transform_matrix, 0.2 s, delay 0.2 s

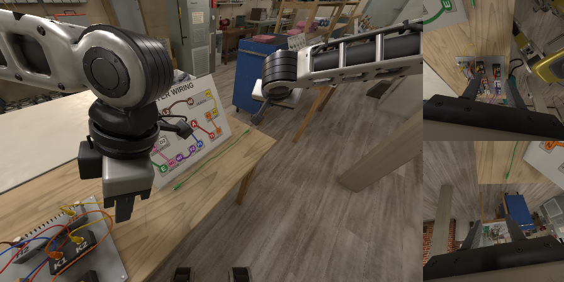R 534 -204 1049, 63 -36 -69, 48 88 -2, 50. L 221 152 1057, -19 37 -91, -88 -47 -1, 50. Base. Head 0 45. Camera 121 0 1293, 71 0 -71, 0 -100 0
right matrix: -0.612 0.481 0.628 0.534 0.322 0.877 -0.357 -0.204 -0.722 -0.016 -0.691 1.049; gripper: 0.050
left matrix: 0.429 -0.883 -0.191 0.221 -0.800 -0.470 0.373 0.152 -0.419 -0.007 -0.908 1.057; gripper: 0.050
base: 0.000 0.000 0.000
head: 0.002 0.785

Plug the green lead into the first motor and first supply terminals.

right matrix: -0.605 0.479 0.636 0.627 0.327 0.878 -0.350 -0.190 -0.726 -0.004 -0.687 1.031
left matrix: 0.407 -0.881 -0.240 0.317 -0.764 -0.473 0.439 0.136 -0.500 0.004 -0.866 1.037
